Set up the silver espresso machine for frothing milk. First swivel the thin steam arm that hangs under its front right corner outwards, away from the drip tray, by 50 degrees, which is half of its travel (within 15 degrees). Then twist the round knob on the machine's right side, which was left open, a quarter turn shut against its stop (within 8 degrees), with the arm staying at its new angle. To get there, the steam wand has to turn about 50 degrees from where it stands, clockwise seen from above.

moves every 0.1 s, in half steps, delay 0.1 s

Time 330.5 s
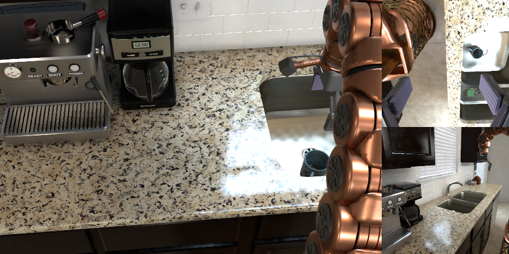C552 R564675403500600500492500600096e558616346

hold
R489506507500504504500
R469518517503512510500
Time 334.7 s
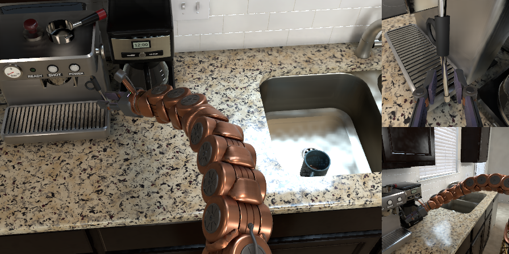C552 R436749474423544546549495587022e511693398

hold
R500500500500500500500
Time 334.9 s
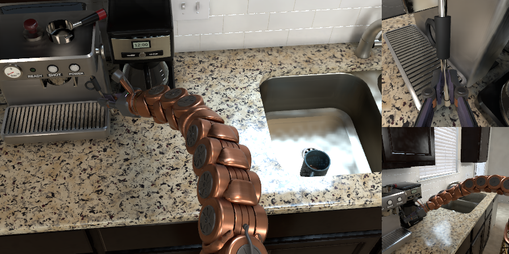C552 R435749475423544546549495587007e508695398

hold
R500500500500500500497
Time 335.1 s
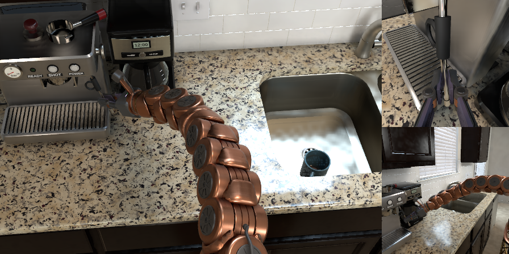C552 R435749475423544546549495587007e508695398

hold
hold
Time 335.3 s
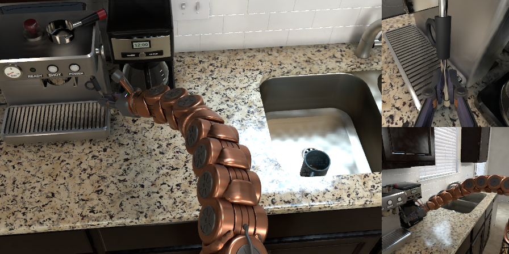C552 R435749475423544546549495587007e508695398

hold
R496500494494504504500
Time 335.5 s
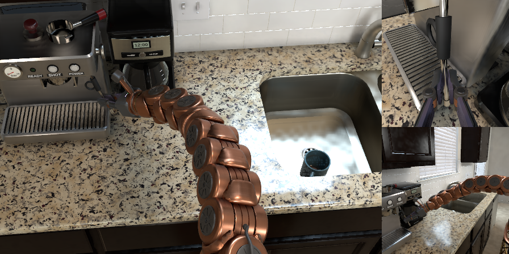C552 R435749475423544546549494587007e508695398

R491500489489506507500
R487500485485508509500
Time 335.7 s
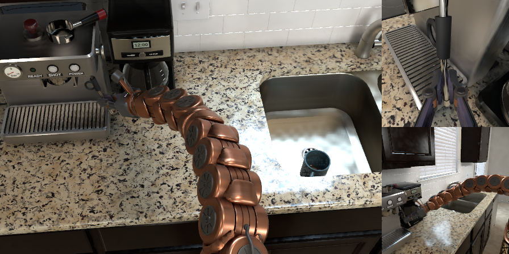C552 R435749474423544547551497586007e508695397

R485498485483508511500
R481498484481508514500
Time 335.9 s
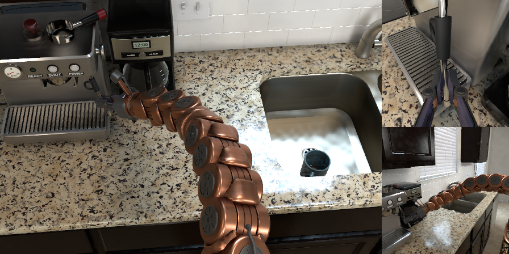C552 R434749473424544547553503585007e508694397

R479498488483508513500
R483498491485508511500
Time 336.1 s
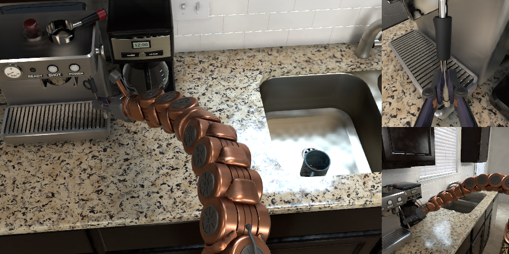C552 R431749471423544546556510583007e507693397

R487498493489506507500
R492498497492504505500
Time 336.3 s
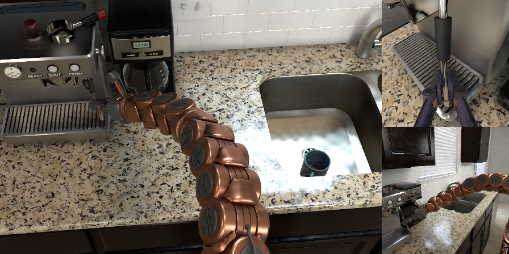C552 R429750471423544547557515580007e506693396

R496498498496502504529
hold
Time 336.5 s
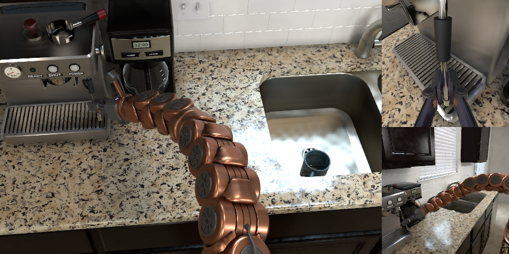C552 R429750471423544547558517579007e505693396

hold
R500500500498500502500
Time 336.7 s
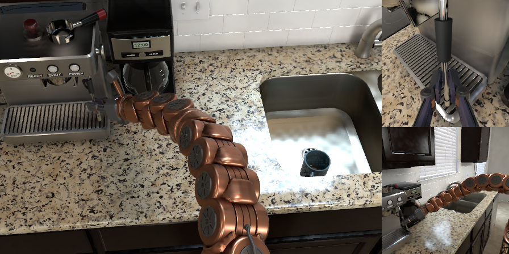C552 R429749470423544547558518579014e505693396

hold
hold
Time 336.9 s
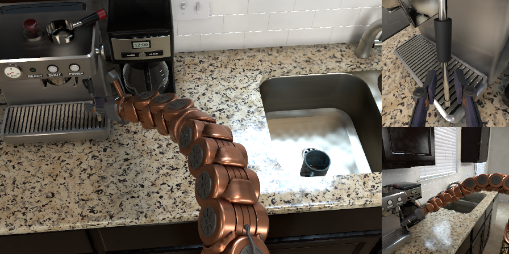C552 R428749470423543546558519579031e505693396

hold
hold
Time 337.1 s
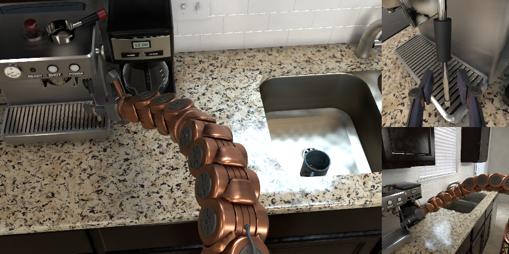C552 R429749470423543546558519579036e505693396

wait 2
R517494491497498510517
R533488483494498523500e554510499
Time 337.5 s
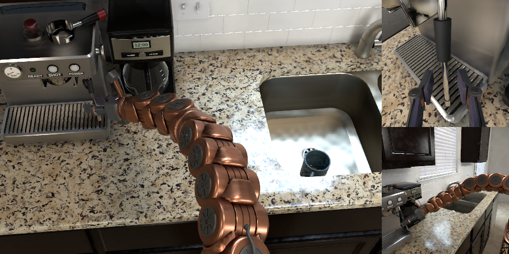C552 R429749470422543546558520579036e505693396

R543480482493498531500e570514500
R545472484493498535500e573516506
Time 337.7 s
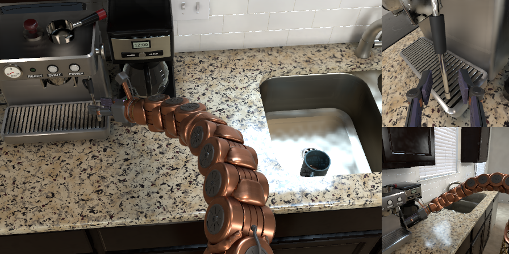C552 R433748468419537545556527579043e510694396

R547468488491496537500e571518510
R546466492491496537500e565516513
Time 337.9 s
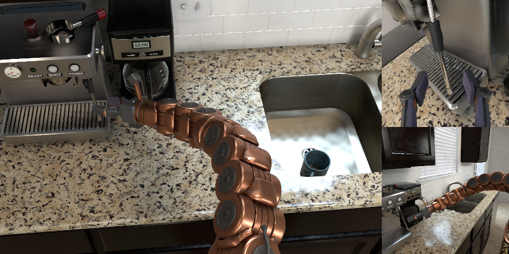C552 R438745467414527544551536578053e518696396

R544466498491496537500e558516517
R544460500491496537500e551516514
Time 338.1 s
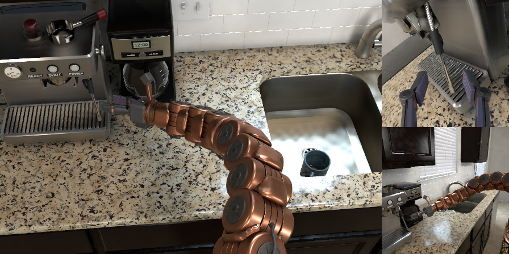C552 R443742466411517543546545577053e525697397

R543460504491496537500e544516516
R539458507491496537500e534516519
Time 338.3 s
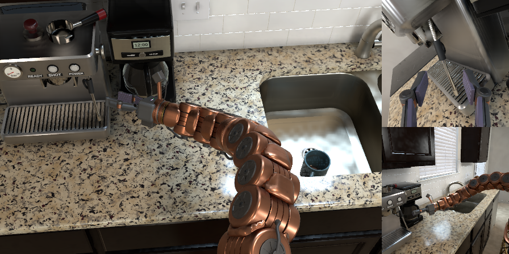C552 R447737466409507541538553576053e530699398

R535458511491496537500e526516520
R531454511493496537500e518516521
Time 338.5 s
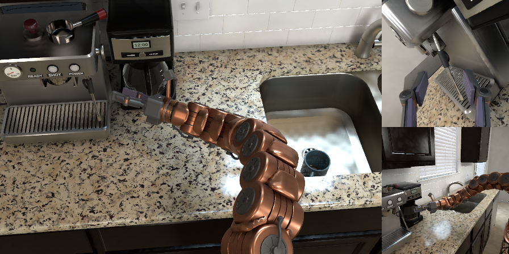C552 R451733467409497540531560574053e534700400

R525452514493496537500e509516517
R521452514491496537500
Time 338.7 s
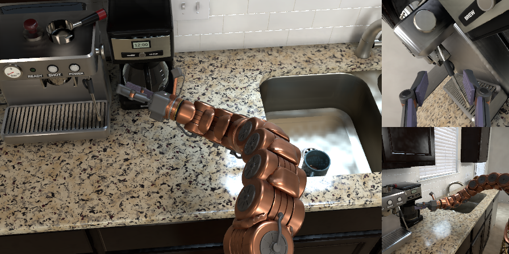C552 R454728468409486540522565573053e536702402

R513454515491496537500
R507454515493498537500
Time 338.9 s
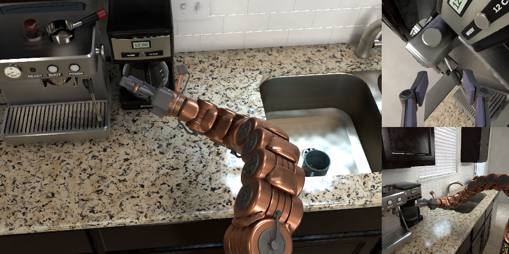C552 R456723470411476539512570571053e537703403

R501458514493498533500
R497464510494498527500
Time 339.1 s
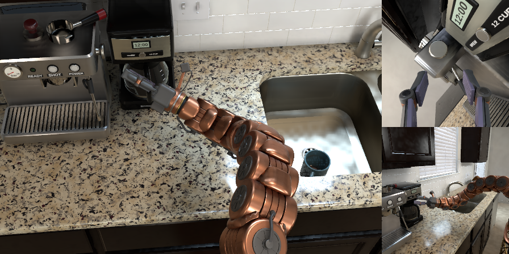C552 R457719472415466539503573569053e535706404

R496478504498498518500
hold
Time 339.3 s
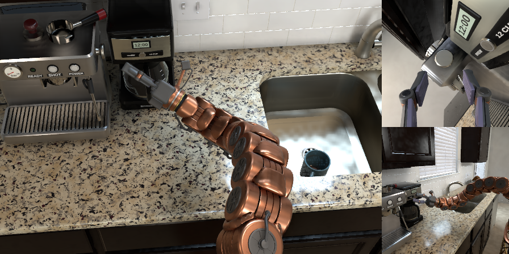C552 R456716473417460539496574567053e532707404

hold
hold
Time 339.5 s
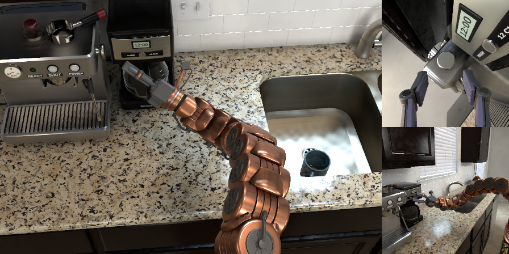C552 R457715473418458539495574567053e531708404

hold
hold
R477490510
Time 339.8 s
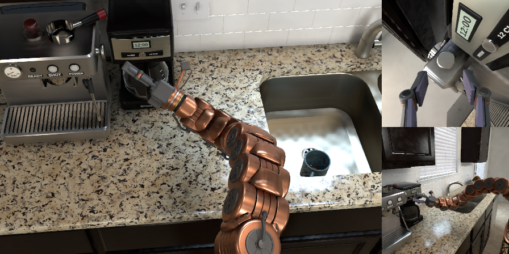C552 R456715473418458539495574567053e531709404

R454480522498500500500
R436472527
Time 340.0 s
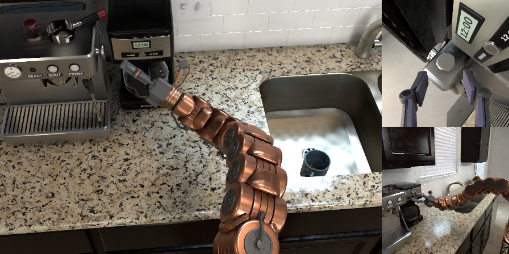C552 R453714474418458539494574567053e529709404

R440466531
R450472522
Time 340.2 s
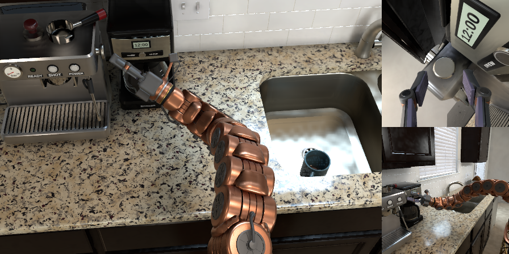C552 R447711477418459539494574567053e522708405

R467482515500502500477
R485490507
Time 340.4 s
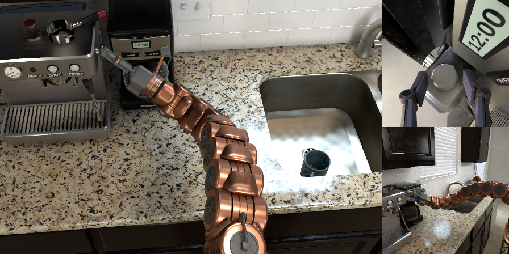C552 R442709480418459539494574567053e516709406

R492494503e496492502
hold
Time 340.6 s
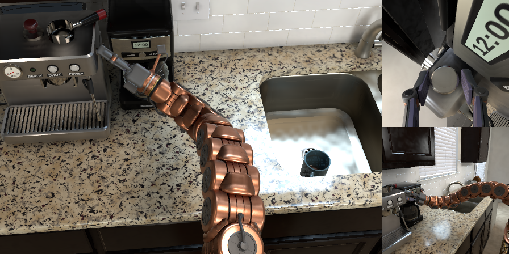C552 R440708480418459539495574567044e514709406

hold
hold
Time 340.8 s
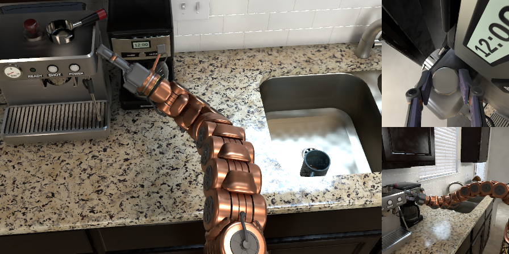C552 R440708480418458540495574567041e514708407

hold
hold
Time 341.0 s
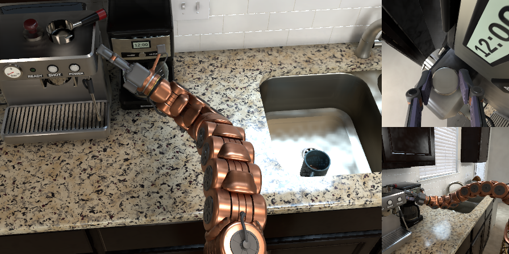C552 R440708480418458540495574567040e514708407

R498500500488500499500
R498500500476500498500
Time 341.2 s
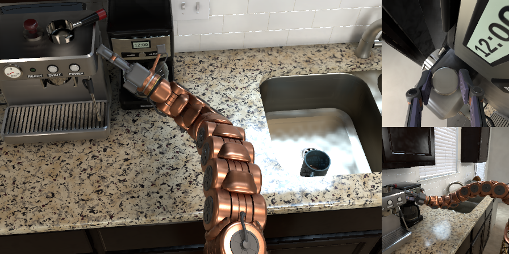C552 R440708480418459540495575566040e514708406

R498500500468500497500
R498500500463500495500
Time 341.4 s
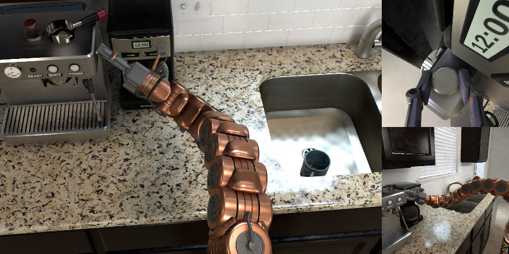C552 R440708480418464544495581558040e515704406

R498500500461498495500
R498500500461498495500
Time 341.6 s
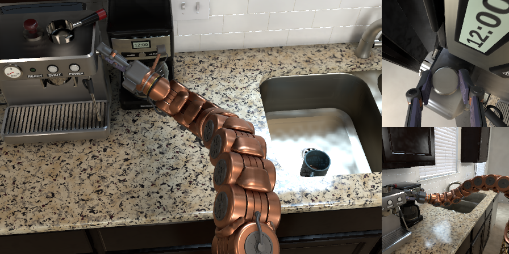C552 R440708480418471549496589546040e518699404

R498500500461500495500
R498500500461500495500
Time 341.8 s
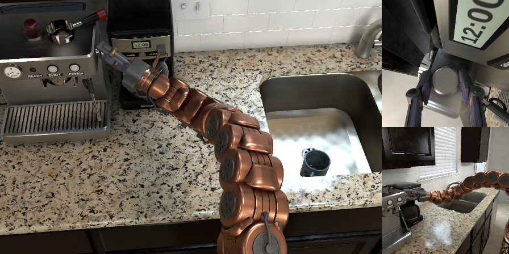C552 R440708480417480552497595532040e519693403

R498500500463500495500
R498500500463500495500
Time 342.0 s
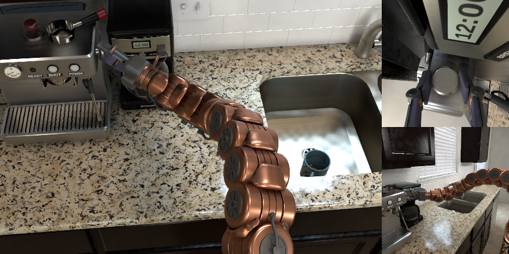C552 R441708480417488554498598518040e520688401

R498500500461500495500
R498500500461500495500
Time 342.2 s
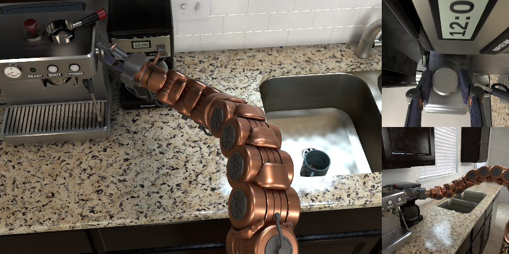C552 R441707480417497555499600505040e521683400

R498500502461500495500
R498500502461498495500
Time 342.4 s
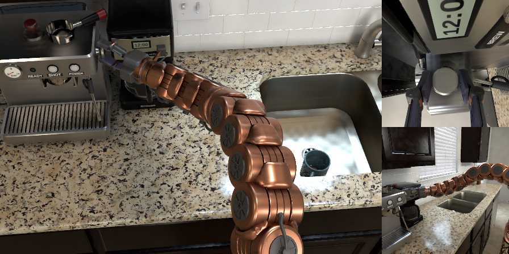C552 R441707480417505555500599490040e520678400

R498500502461498495500
R498500502463500495500
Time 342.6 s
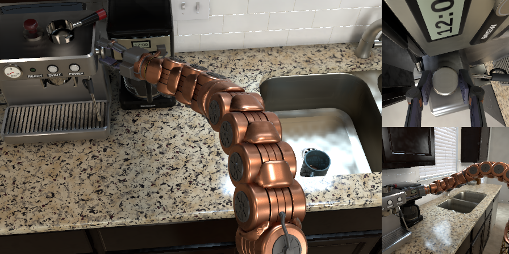C552 R441707480417514553501597476040e519673399

R498500502461500495500
R498500502461500495500
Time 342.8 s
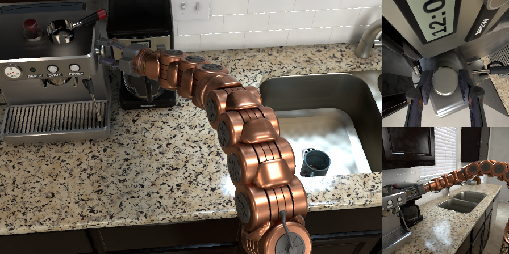C552 R440707480417523551502593463040e518670399

R498500502462500497500
R498500502462500497500
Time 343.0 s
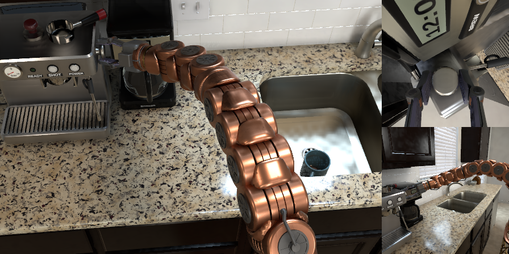C552 R440707480417531547504586450040e517668399

R498500500460500497500
R498500500462500497500
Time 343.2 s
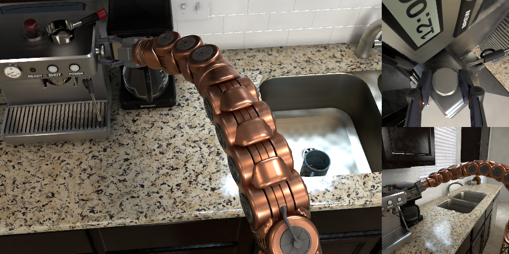C552 R440707480418538542505578438040e517667401

R498500500470500499500
R498500500478500500500
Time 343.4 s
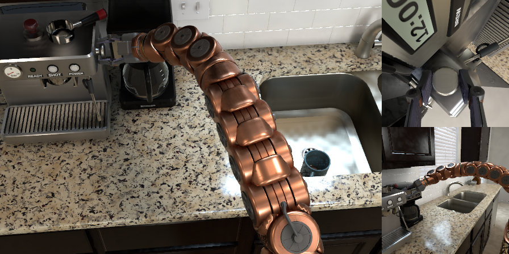C552 R440707480418545536506569428041e517669403

R498500500486500499500
hold
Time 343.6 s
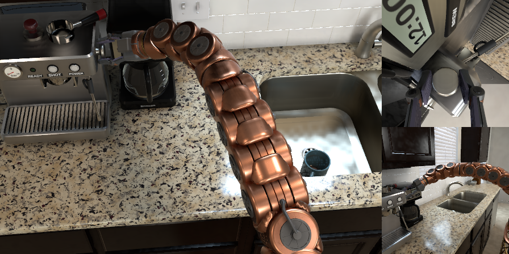C552 R440707480418547534507566425041e518670405

hold
hold
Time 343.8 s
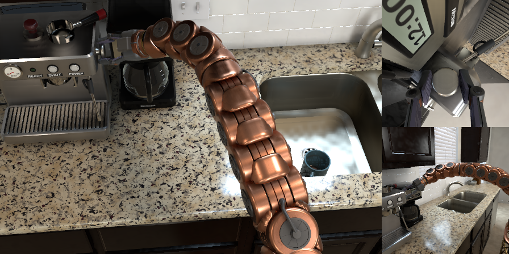C552 R440707480419547533507565424041e518670406

R498500500494502502510
hold
hold
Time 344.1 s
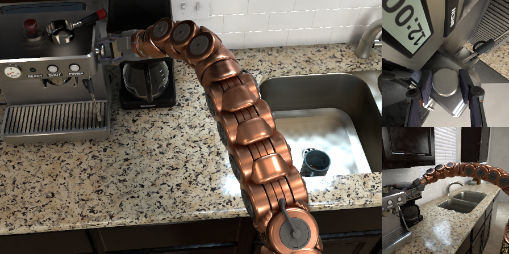C552 R440707480419547533507565424041e518670406

R500498498498500500500
hold
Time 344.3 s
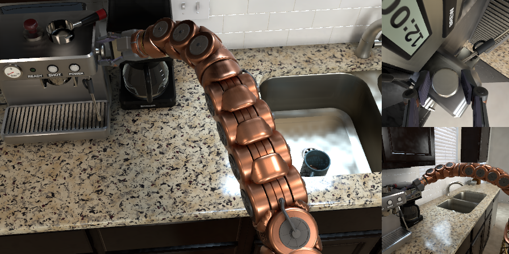C552 R440707481418548533506564423050e518671406

hold
R512496495
